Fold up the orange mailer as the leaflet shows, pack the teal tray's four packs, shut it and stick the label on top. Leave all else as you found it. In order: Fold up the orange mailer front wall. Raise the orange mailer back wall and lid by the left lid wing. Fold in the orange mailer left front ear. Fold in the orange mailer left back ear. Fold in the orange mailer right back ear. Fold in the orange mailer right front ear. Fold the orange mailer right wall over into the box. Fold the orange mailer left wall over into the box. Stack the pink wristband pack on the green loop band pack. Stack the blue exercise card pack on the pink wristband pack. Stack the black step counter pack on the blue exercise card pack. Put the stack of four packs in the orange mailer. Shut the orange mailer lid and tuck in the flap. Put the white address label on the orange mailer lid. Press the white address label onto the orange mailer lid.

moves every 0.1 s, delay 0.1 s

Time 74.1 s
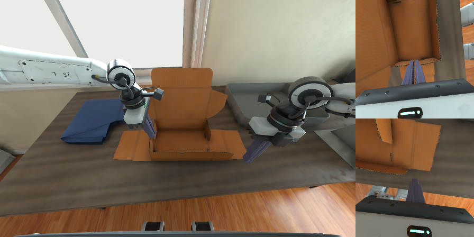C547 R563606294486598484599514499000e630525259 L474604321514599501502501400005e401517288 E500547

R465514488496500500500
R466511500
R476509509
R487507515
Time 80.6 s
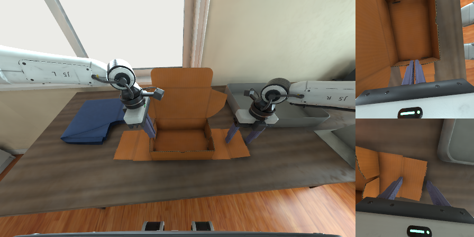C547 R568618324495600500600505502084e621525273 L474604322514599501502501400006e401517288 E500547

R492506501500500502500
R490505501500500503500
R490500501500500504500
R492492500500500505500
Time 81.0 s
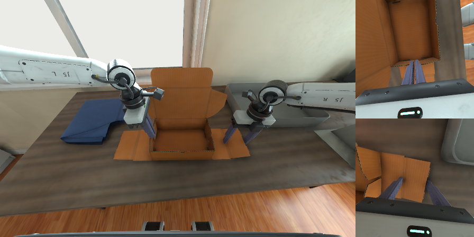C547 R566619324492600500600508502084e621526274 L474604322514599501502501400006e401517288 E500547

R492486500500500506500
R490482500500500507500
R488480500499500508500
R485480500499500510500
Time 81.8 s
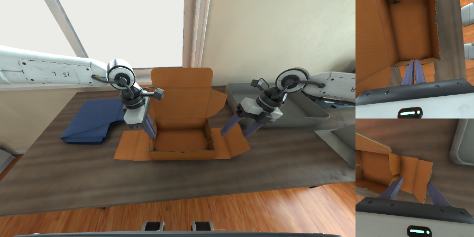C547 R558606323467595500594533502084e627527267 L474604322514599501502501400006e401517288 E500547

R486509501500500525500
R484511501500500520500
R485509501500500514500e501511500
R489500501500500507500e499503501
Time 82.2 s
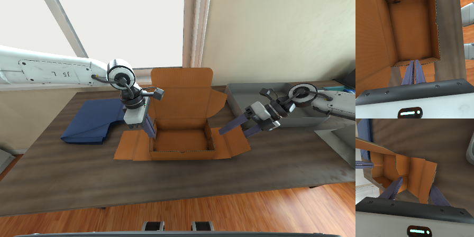C547 R553609323437577499577563502084e631536261 L474604322514599501502501400006e401517288 E500547

R493489501e500497499
R491479501500501499500e500490499
R487473500500500497500
R479473500500500495500
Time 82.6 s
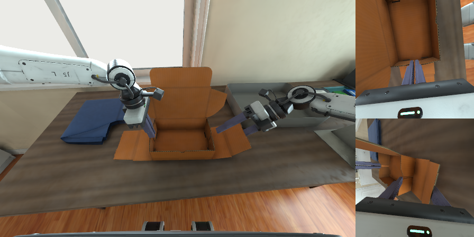C547 R549605323432573499573568502084e631535261 L474604322514599501502501400005e401517288 E500547

R473476500500500492500
R468481500500500489500
R466487500500500488500
R468494500500500488500
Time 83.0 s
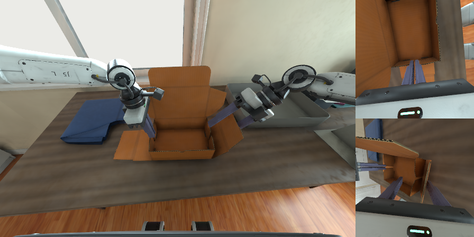C547 R538594323442581499581558502084e626528267 L474604322514599501502501400006e401517288 E500547

R474499500500500489496e473478526
R483501501500500492500
R491502501500500495500
R496502501
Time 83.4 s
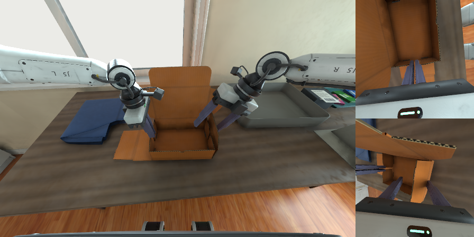C547 R528592323456590500590544502084e616519278 L474604322514599501502501400005e401517288 E500547

hold
hold
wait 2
R496496502
R492491503499499500500
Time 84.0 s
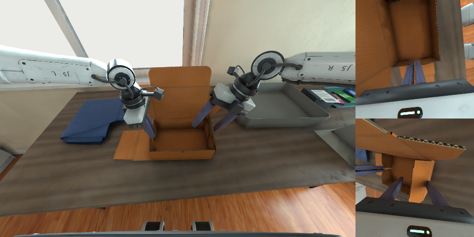C547 R526593323458591500591542502080e615518279 L474604322514599501502501400005e401517288 E500547

R489488503
R489490501500499500495
R488498501501500501500
R488505501500500503491
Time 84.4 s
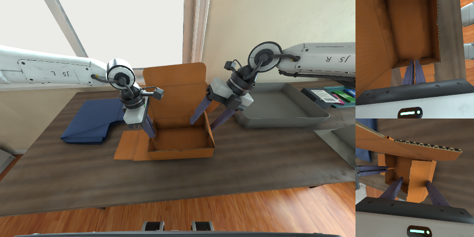C547 R523588323459591499591541503081e612516281 L474604322514599501502501400005e401517288 E500547

R490510500500500504500
R492512500500500505485
R497513500
R502512500500500504469
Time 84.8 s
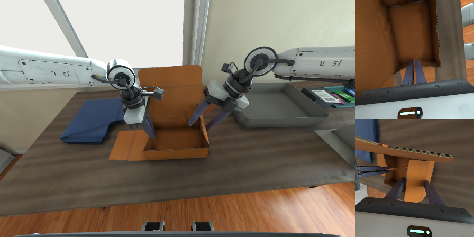C547 R521591323456590499590544502067e611518282 L474604322514599501502501400007e401517288 E500547

R509511500
R512509501500500502461
R515510501
R512509501
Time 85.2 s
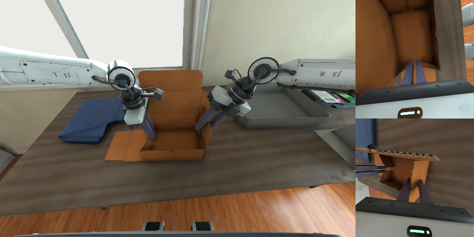C547 R525596323454589499589546503016e615522279 L474605321514599501502501400008e401517288 E500547

R508506500500500498497
R504503500500500495500e494492504
R500503499499500487504e479479514
R500503499500500479528
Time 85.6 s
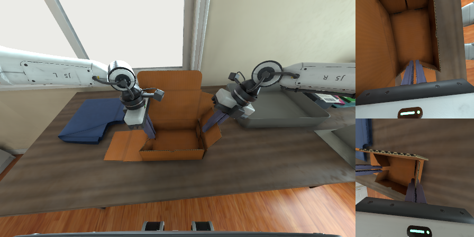C547 R528598323456590499590544503002e616522279 L474605321514599501502500400008e401517288 E500547

R506504499500500474500
R513505500500500474540
R517504501500500481540
R517501501500500491540
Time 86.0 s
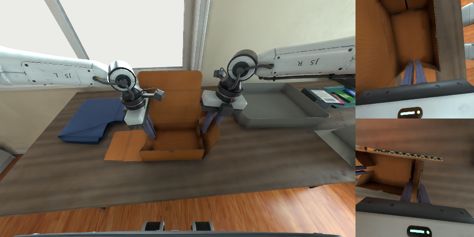C547 R531599323490599500599510503028e601511287 L474605321514599501502500400008e401517288 E500547

R517501501500500498540
R515502501500500504524
R509505500500500512500
R503507500500500517489
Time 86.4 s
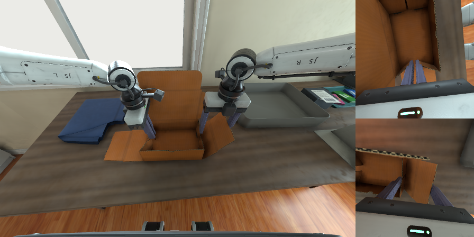C547 R538599324495600500600505503091e603510285 L474605321514599500502500400008e401517288 E500547

R493506500499500514500
R484503500499500508482
R480501500e491498507
R481500500500500499476e485493510
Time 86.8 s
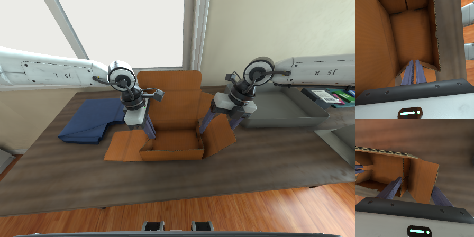C547 R536601323476597499597524503091e611517281 L474605321514599500502500400008e401517288 E500547

R484500500500500495500e480490512
R488501501501500491496
R494508502501500489500
R499515502500500489492
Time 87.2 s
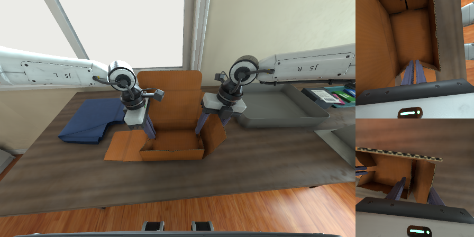C547 R529601323482598500598518503063e603513287 L474605321514599500502500400008e401517288 E500547

R503518503500500486500
R506517504500500484489
R507514504500500487500
R508512504501500491491
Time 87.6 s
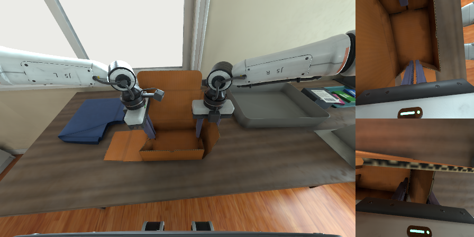C547 R530608324503600500600497503044e590512293 L474605321514599500502500400008e401517288 E500547

R510510504501500493500
R513511503500500494490
R512509502500500496490
R513508501500501497490
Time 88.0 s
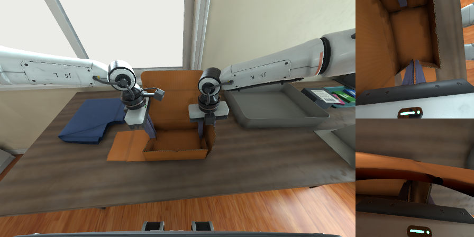C547 R532611326511599501599489504028e585512295 L475605322515599501502501400006e401517288 E500547

R511507501499501498490
R510507500499501498490
R510507500499501499490
R509508499498502501493
